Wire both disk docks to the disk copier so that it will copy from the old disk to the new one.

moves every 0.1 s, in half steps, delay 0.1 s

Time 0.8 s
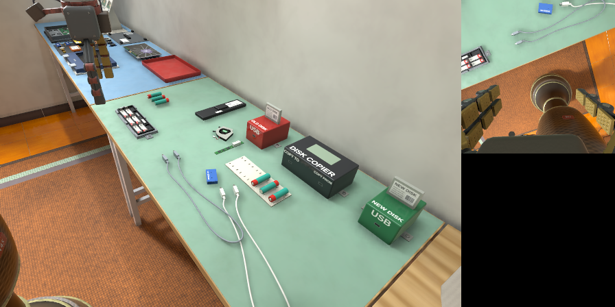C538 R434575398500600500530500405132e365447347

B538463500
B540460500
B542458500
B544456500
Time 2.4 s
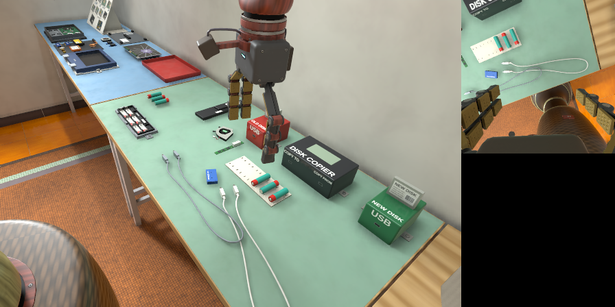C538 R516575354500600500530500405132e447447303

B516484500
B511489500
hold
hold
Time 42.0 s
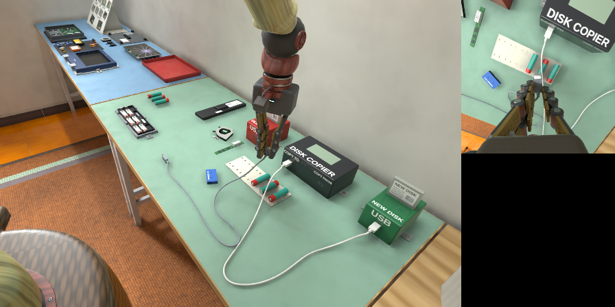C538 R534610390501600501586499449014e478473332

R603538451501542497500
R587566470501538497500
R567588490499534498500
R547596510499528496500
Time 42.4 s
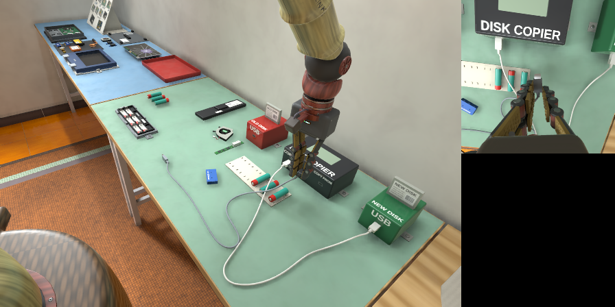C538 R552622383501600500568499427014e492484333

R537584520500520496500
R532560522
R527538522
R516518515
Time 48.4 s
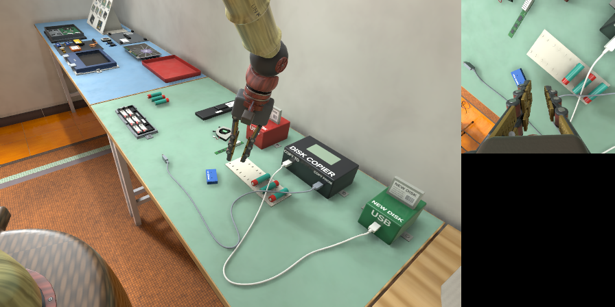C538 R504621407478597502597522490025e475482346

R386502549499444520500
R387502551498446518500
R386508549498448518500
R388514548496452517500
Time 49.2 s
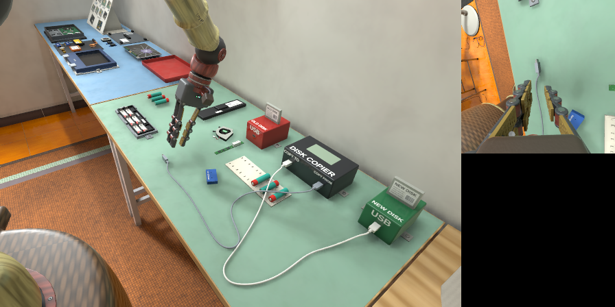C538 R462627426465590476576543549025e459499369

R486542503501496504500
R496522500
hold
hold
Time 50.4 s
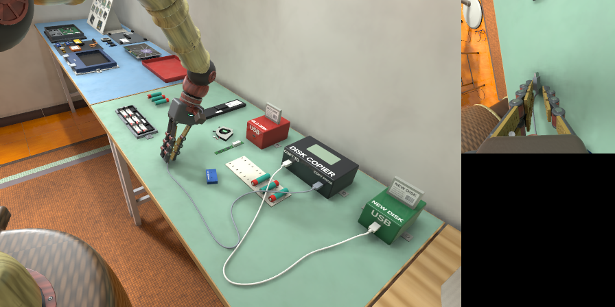C538 R457641427464590474573544552018e459507373

R496508495
R493506494
R493506492
R491508493501500497500
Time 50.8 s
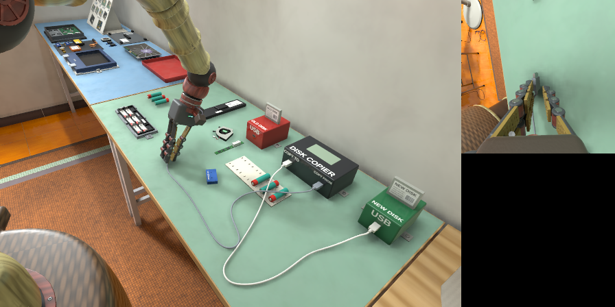C538 R457642426463590475573545552018e459507373

R493508494
R493508494500502496500
R493508494502502495500
R496508495504500492500
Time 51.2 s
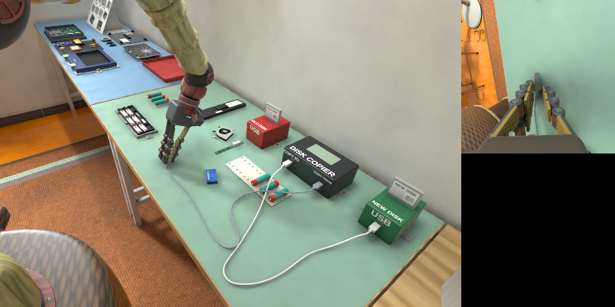C538 R456642426465590475574543552018e458506373

R499506496507500491496
R499506496508500488500
R496504495508500488500
R496504495508500486500
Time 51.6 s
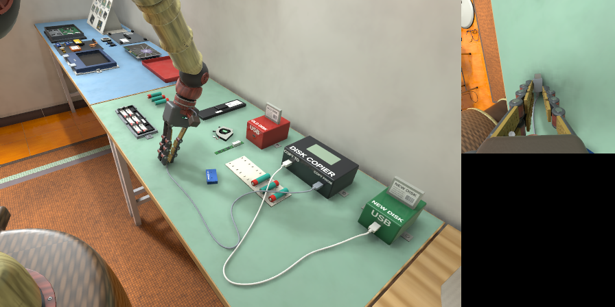C538 R455643425470593479576536554018e455502371

R497504497508500486500
R499504496510500486500
R499502496510500486500
R499504496510500486500
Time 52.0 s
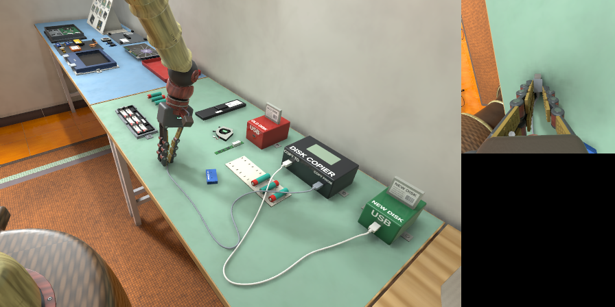C538 R455643425480597485579525556016e451497368

R497504497510500486500
R497504497510500486500
R497504497510500488500
R497504497508500488500
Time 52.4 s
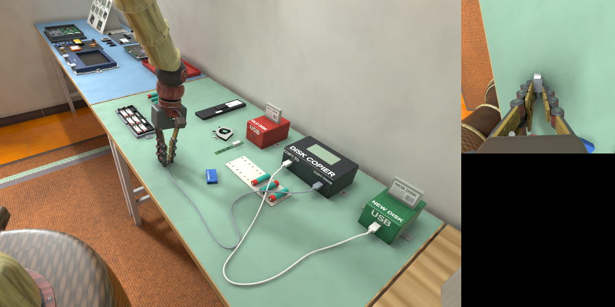C538 R454643425489599492581513557016e447493366

R499506496507500489500
R499506496507500489500
R499506496507500491500
R499506496504500494500
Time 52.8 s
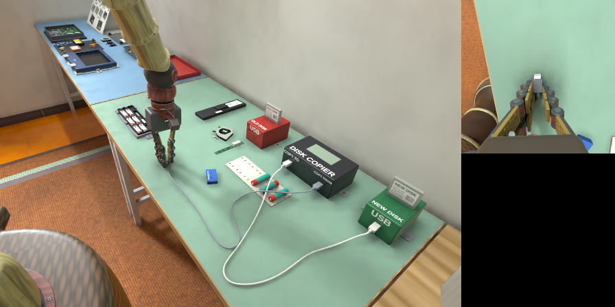C538 R454644425497600498582503558016e444491364

R499506496501500497492
R499506498499500498492
R499506498501500497492
hold
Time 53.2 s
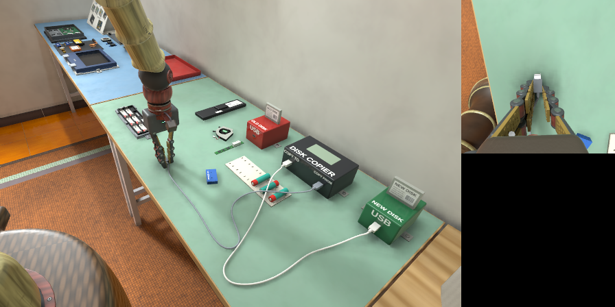C538 R454644424500600500582501558016e443491364

hold
R499504498
R499502498
R499496498
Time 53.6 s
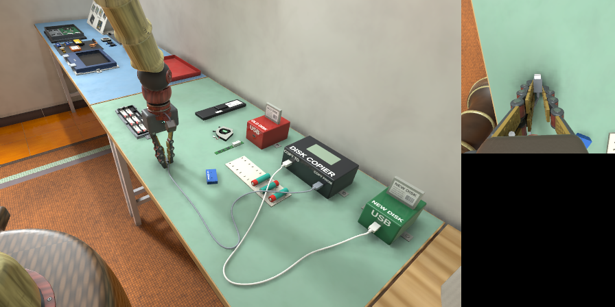C538 R454644424500600500582500558015e443491364

R499484498
R499470498
R499462498
R499472496
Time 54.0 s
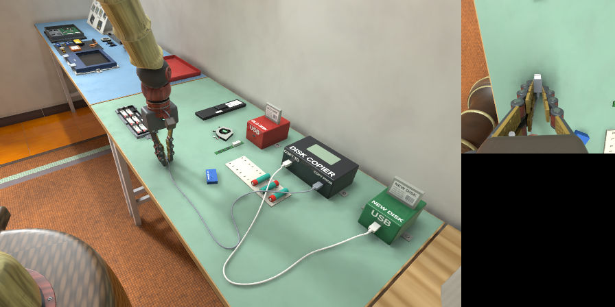C538 R454640424500600500582500558014e443487362

hold
hold
hold
hold
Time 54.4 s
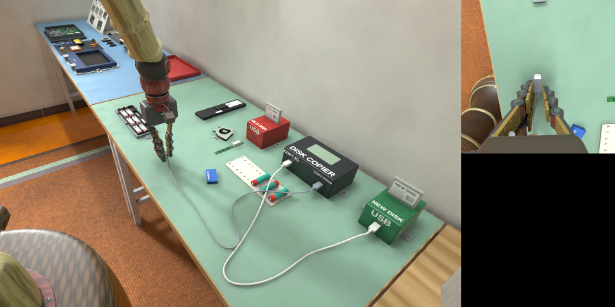C538 R454637424500600500582500558014e443486361

R507470502500504500500
R517440504500512500500
R531410508500528500500
R541404508498542501500
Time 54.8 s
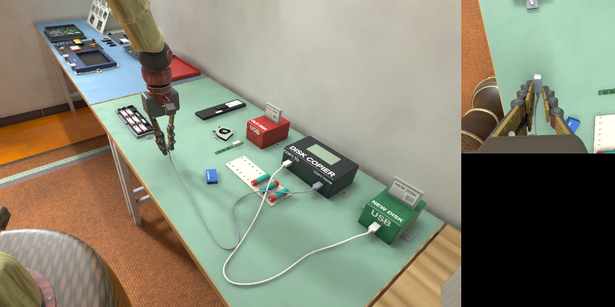C538 R457627425500600500587500549014e444481356

R558404517500550500500
R569420519500556500500
R579440524500558500500
R586460524497558499500
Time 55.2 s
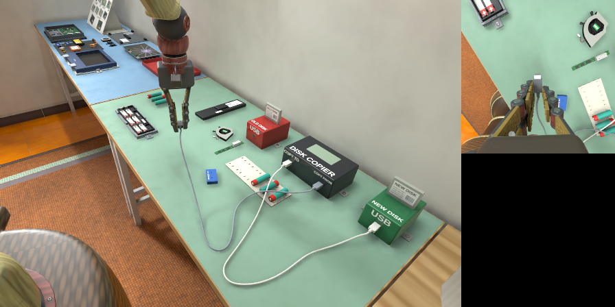C538 R471609430499600500599501513014e449475351

R590478524497558499500
R593492525499558498500
R593506525502558499500
R591516526502556499500
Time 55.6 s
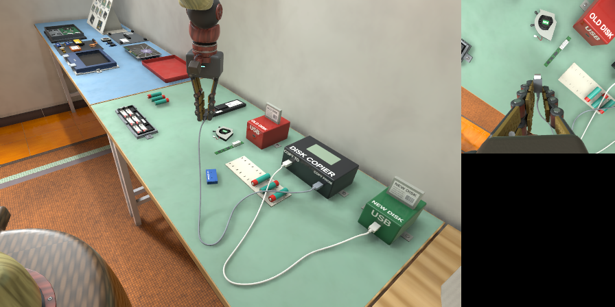C538 R491607435499600499596501471014e458481355

R589534527501556497500
R583552527501556497500
R565578525501556497500
R547594523501550497500
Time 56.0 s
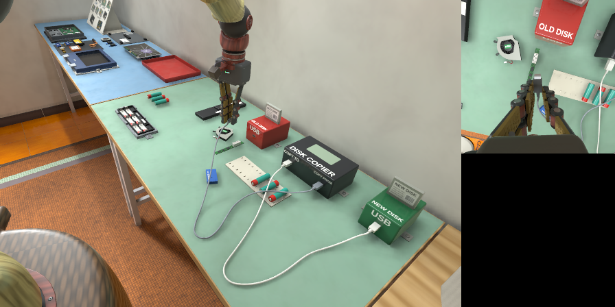C538 R508617441499600499576500435014e469493362

R534594522501538497500
R529580521502526499500
R529558519
R526538518502504499500
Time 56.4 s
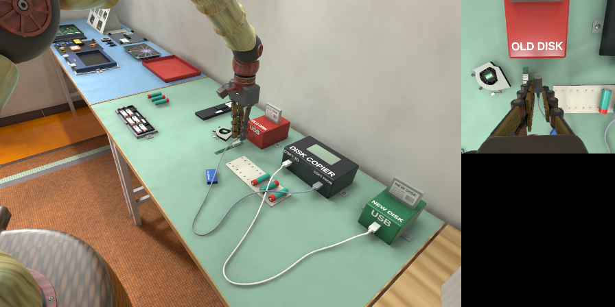C538 R515634446499600499561500421014e475509369

R515516511
hold
hold
hold
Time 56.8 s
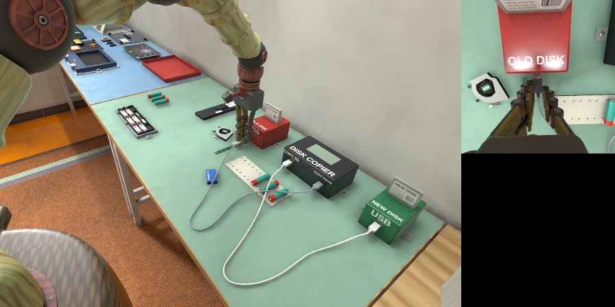C538 R517636448499600500561500421014e476511370

R499502498
hold
hold
R500498500
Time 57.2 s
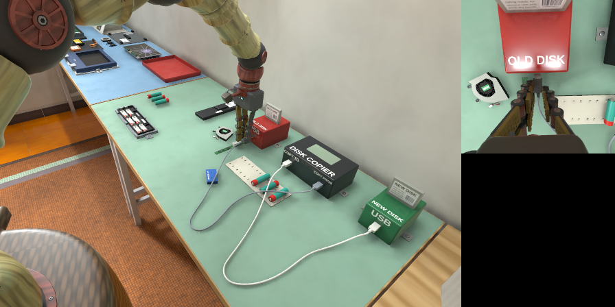C538 R517636448499600499561500421014e476512370

R503498503
R508500505
R510502505
R508500504
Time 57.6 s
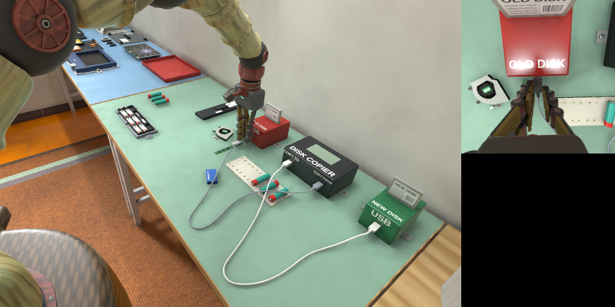C538 R519636449499600499561500421014e477514371

R505498502
R508498504
R510496505504500499500
R512494508
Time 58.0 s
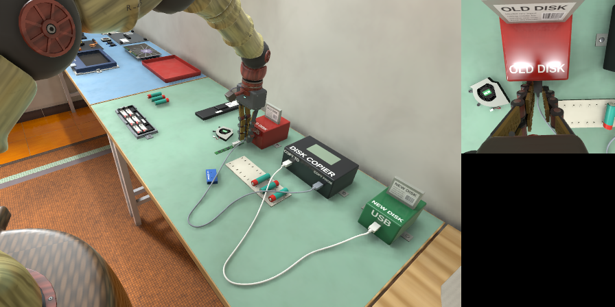C538 R520636450499600499561500421014e478515371

R514494510505500496500
R518492513504500494500
R520490514506500493500
R523490515
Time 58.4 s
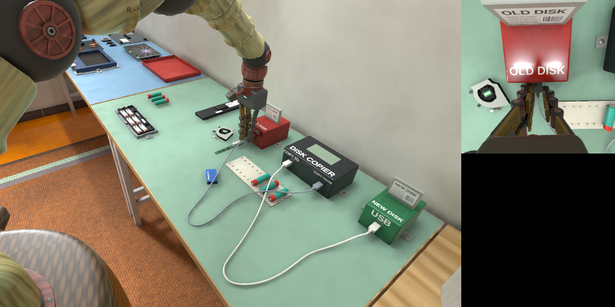C538 R520636450499600499561500421014e478516371

R523490517
R523488517
R517490511
R512492508504502494500
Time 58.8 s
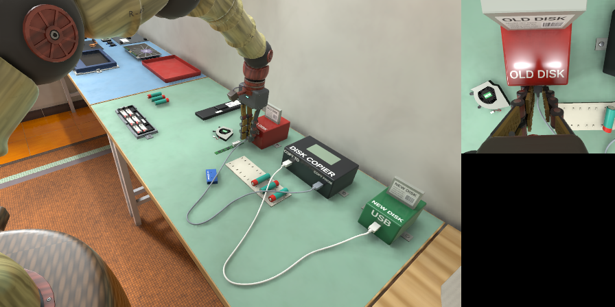C538 R521636451499600499561500421014e478517371

R505496502503502497500
R497500499501502497500
R496500495500500500500
R496500495
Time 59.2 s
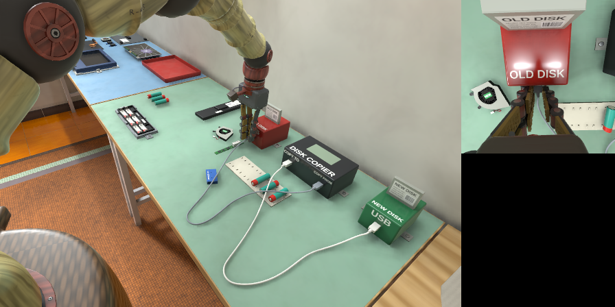C538 R521636451499600499561500421014e478516371

hold
hold
R496502495500502500510
R496502495500502500507
hold
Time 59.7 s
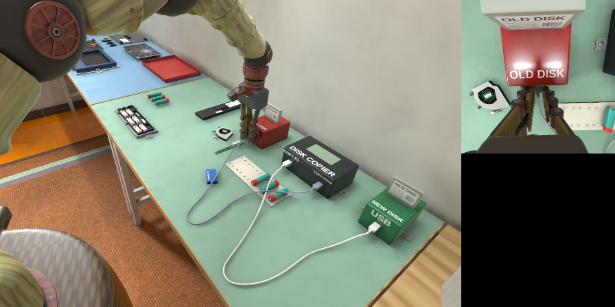C538 R521636451499600499561500420016e478516371

hold
R499498498
hold
hold
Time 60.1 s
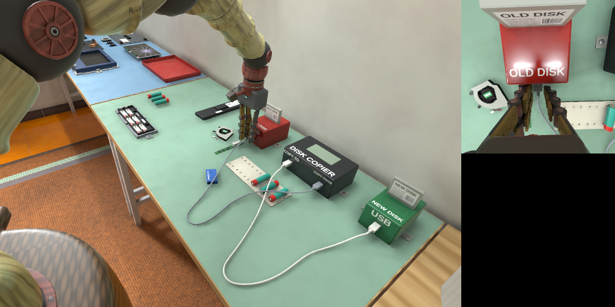C538 R520636450499600499561500420022e478516371

hold
R499496496
R497490497
R488478490500500500540
R473462478500500500540
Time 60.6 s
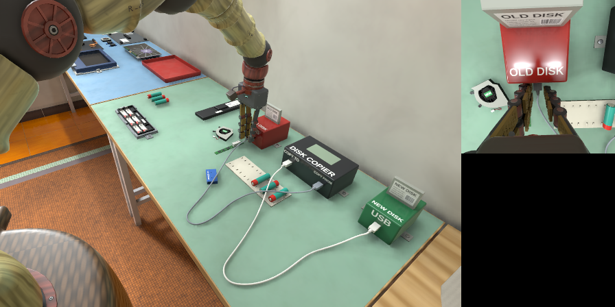C538 R520634450499600499560500420022e477513370

R458446467500500500540
R446434458500500500540
R444432459500500500540
R449438459498500501540
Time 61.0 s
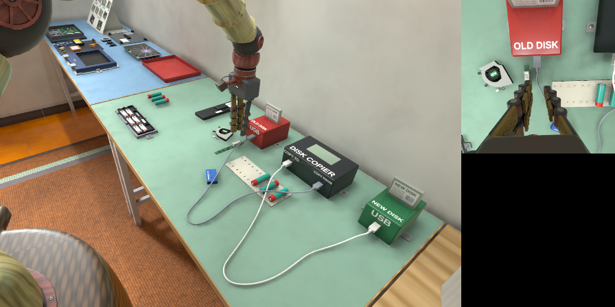C538 R510622443499600500561501420028e471497364

R458450467498500501540
R466460472498500501534
R476472481
hold
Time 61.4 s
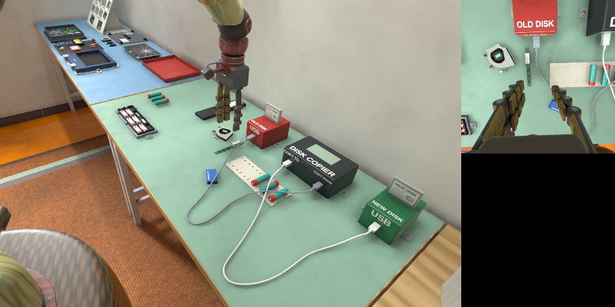C538 R503613437499600500561500420062e466487358

hold
hold
hold
hold
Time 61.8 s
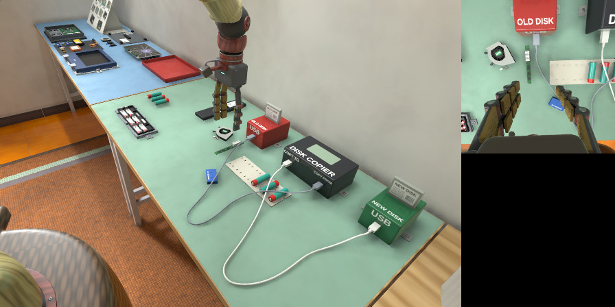C538 R503613437499600499560500420070e466487358

hold
hold
hold
hold
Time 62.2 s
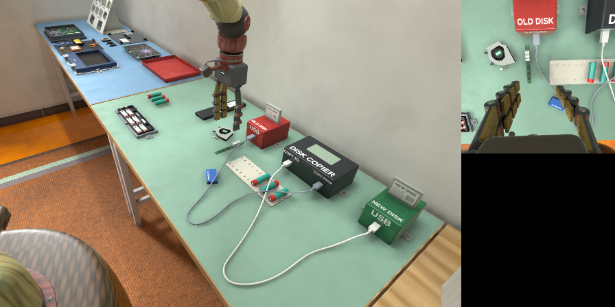C538 R503613437499600499560500420070e466487358

hold
hold
hold
hold
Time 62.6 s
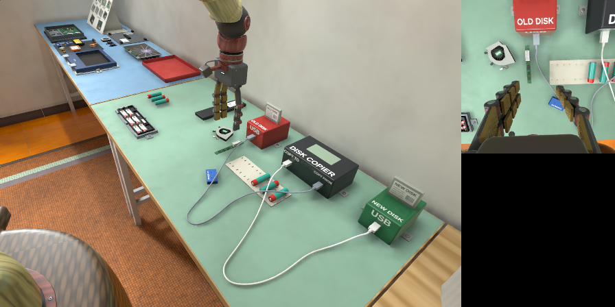C538 R503613437499600499560500420070e466487358

done
